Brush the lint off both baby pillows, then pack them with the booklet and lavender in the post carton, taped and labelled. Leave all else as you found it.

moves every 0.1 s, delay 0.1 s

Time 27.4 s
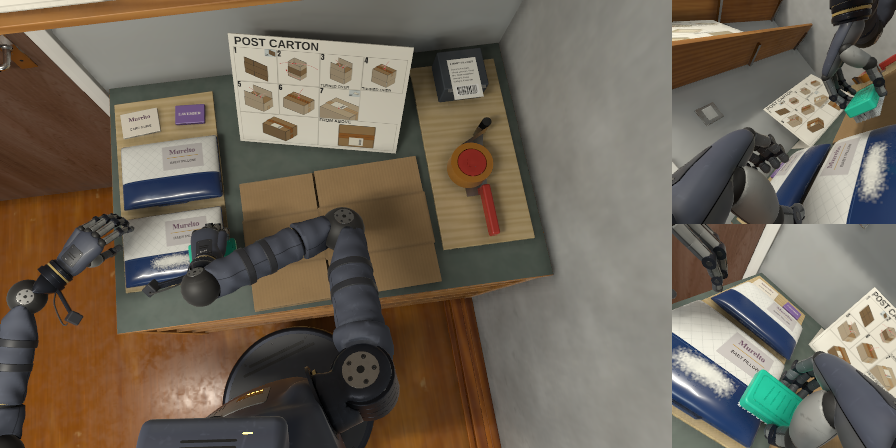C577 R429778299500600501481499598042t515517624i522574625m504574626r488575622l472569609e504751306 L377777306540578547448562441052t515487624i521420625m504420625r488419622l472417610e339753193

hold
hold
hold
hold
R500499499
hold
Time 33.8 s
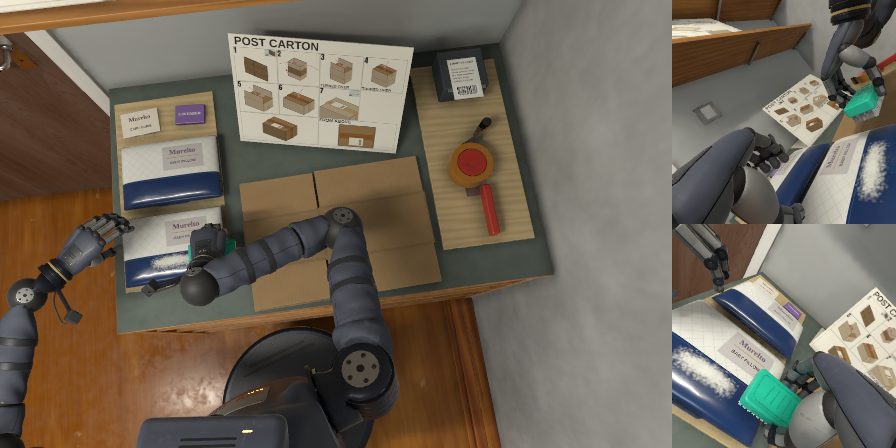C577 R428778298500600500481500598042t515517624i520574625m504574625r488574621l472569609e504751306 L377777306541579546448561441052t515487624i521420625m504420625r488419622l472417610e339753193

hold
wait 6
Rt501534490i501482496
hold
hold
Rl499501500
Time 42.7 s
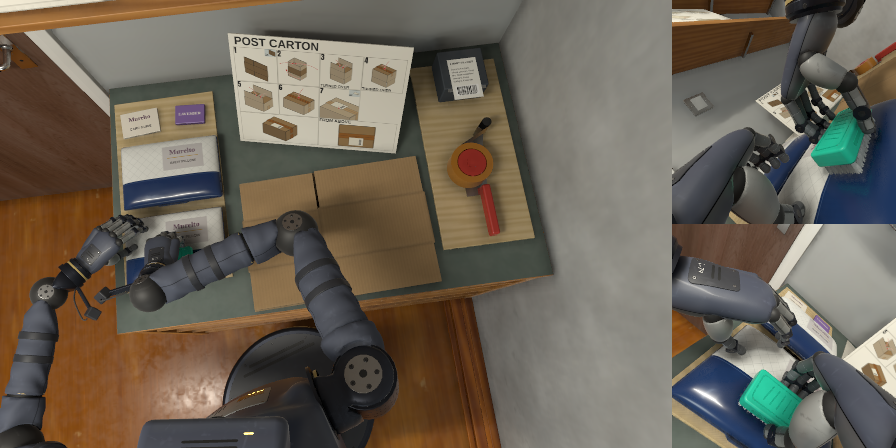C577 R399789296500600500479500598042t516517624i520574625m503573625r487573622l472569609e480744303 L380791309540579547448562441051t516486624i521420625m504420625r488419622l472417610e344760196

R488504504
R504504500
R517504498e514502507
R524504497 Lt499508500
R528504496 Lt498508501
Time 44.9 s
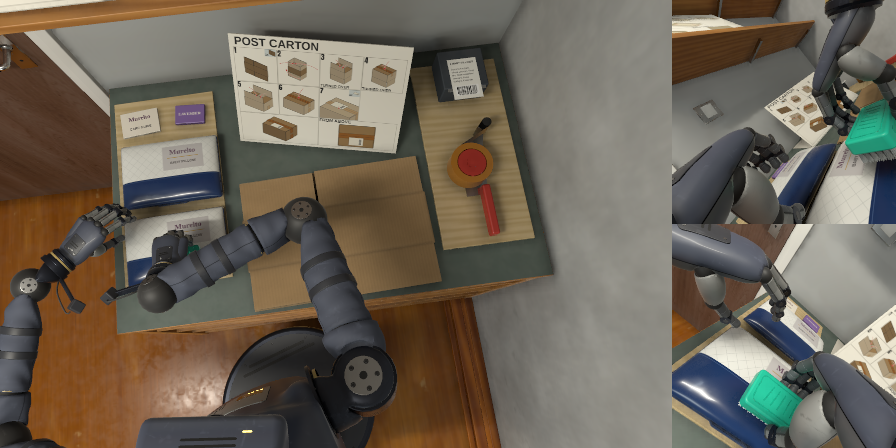C577 R407780295500600500478500598042t515517624i521574625m504574625r488574621l472570610e485737307 L378777312540579547449562440052t515487624i521420625m504420625r488419622l472417610e340755198

R518496504e515485509 L503499492
R536493508e532480515 L505498485
R544492509 L506497482
R545492509t500534490m501489497r500497500l501498500 L506497483
R544492509 L505497483
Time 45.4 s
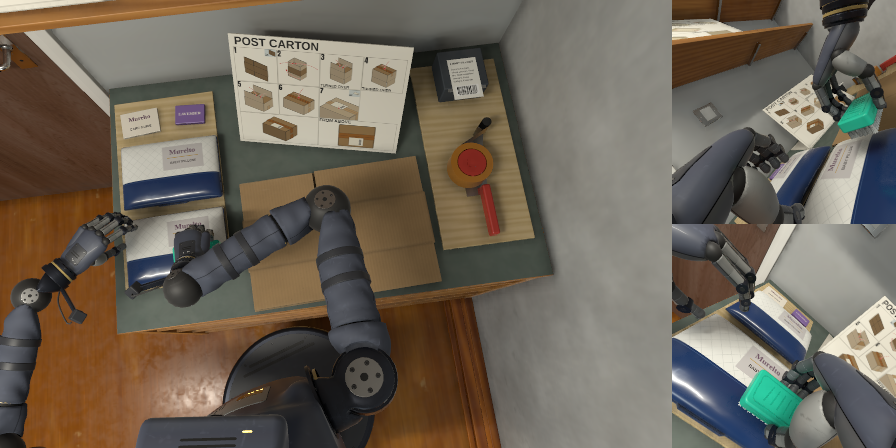C577 R422778298499600500478500598042t515517624i521574625m504574625r488574621l472570610e496732312 L380776306540579547449562440052t515487624i521420625m504420625r488419622l472417610e339753193

R542493509 L505498483e495492484
R542493509 L505498483
R540492508t501534490r500495499e543489500 L505498484
R525495505l500500499e526492499 L503499490
hold
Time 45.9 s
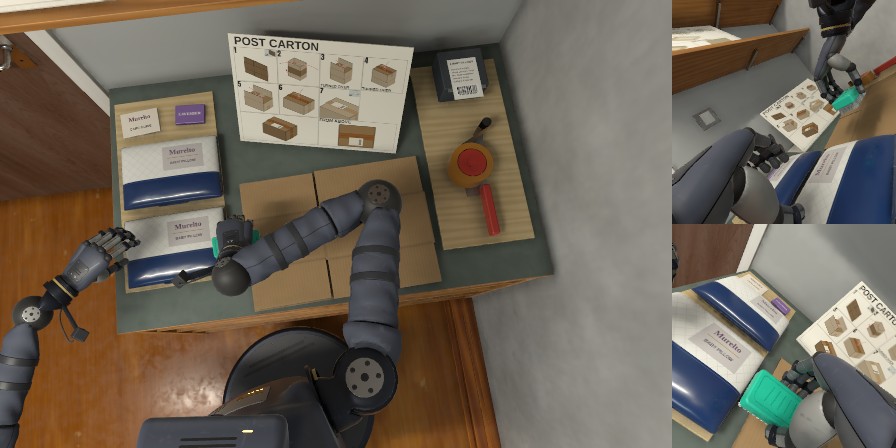C577 R444773303499600500479500598042t514517624i521574625m504574625r488574622l473569610e521729314 L382775297540579547449562440052t515487624i521420625m504420625r488419622l472417610e337750184

R499501500
hold
hold
hold
R501500500 L501499500
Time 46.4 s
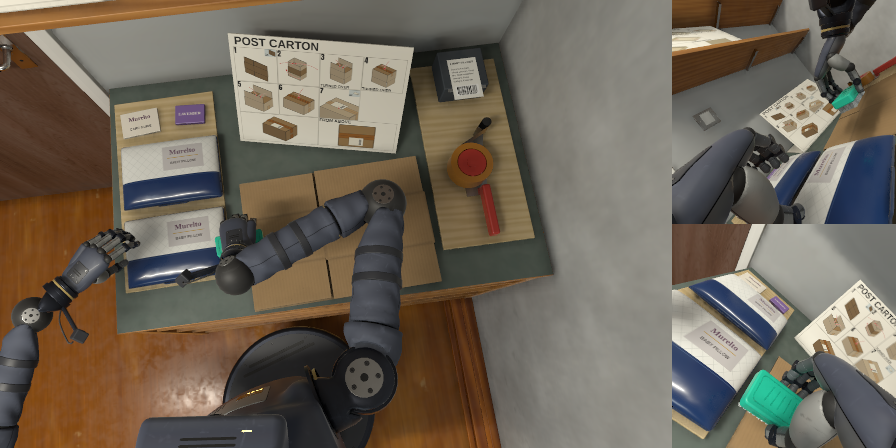C577 R445774303500600500478500598042t514517624i521574625m504574625r488574622l473569609e523728314 L382775297540579547449562440052t515487624i521420625m504420625r488419622l472417610e337750184

R501500500 L501499500
hold
Rt502534490l499500501
hold
hold
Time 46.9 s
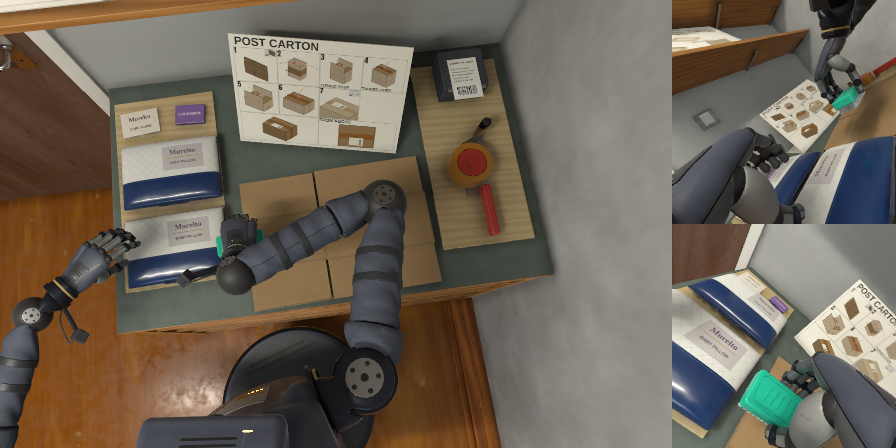C577 R445774303500600500478500598042t515517624i521574625m504574625r488574622l472569609e524728314 L382775297540579547449562441052t515487624i521420625m504420625r488419622l472417610e337750184

hold
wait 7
Rt503534490
hold
hold
hold
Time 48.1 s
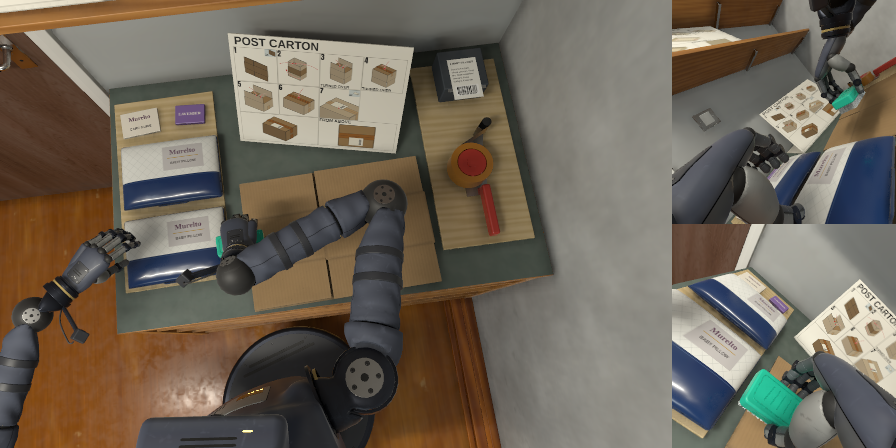C577 R445774303500600500478500598042t515517624i521574625m504574625r488574622l472569610e524728314 L382775297540579547449562440052t515487624i521420625m504420625r488419622l472417610e337750184

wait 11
B497500495
B490500483
B481501467
R503498499 L503498498 B472501453
L504498498 B465502444
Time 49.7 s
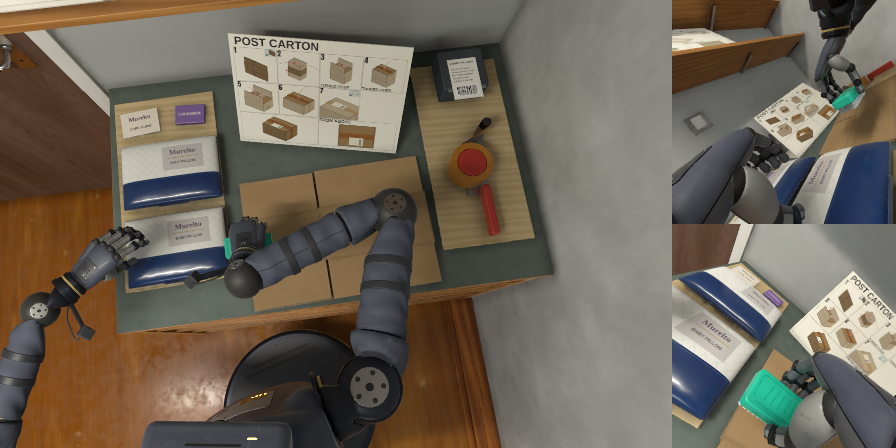C577 R453774301500600499484500599042t515517624i521574625m504574625r488574622l472569610e532728307 L389775298543579544446562443052t515487624i521420625m504420625r488419622l472417610e338750188

R502499498 B461502437
B461502434
L500500500 B463502437
L500500501 B467502444
B473501455
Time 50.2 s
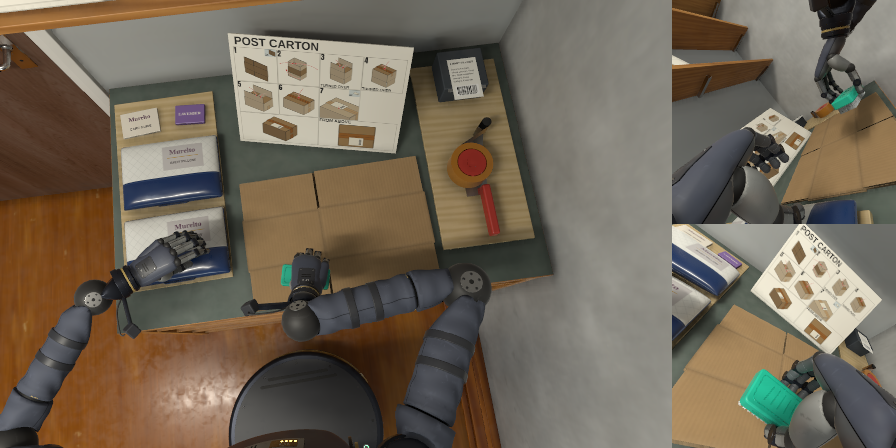C577 R486774282499600500508500600042t515517624i521574625m504574625r488574622l472569610e564728269 L424775294552579533434562458052t515487624i521420625m504420625r488419622l473417610e347750200

L498500501 B482500470
R498500501 L497501501 B492500486
R497500503 L497502502
R498501503 L498502502
hold
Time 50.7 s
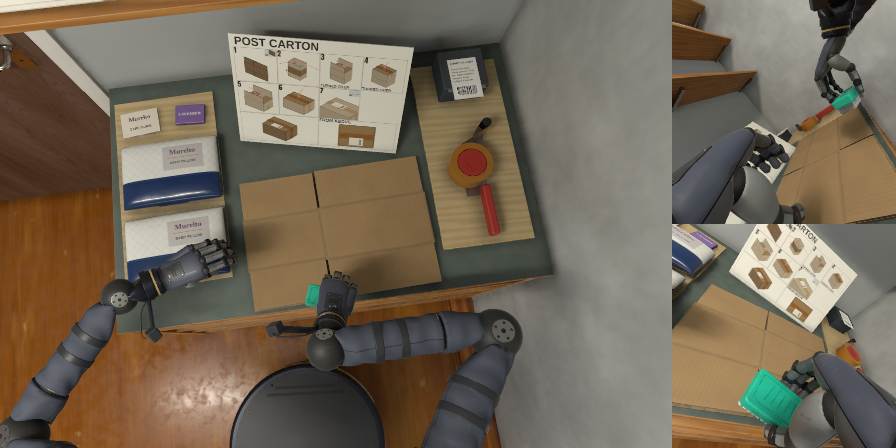C577 R497773272499600500517500599042t515517624i521574625m504574625r488574622l472569610e574728253 L436774290555579528430562464052t515487624i521420625m504420625r488419622l472417610e351750203

hold
hold
hold
hold
hold
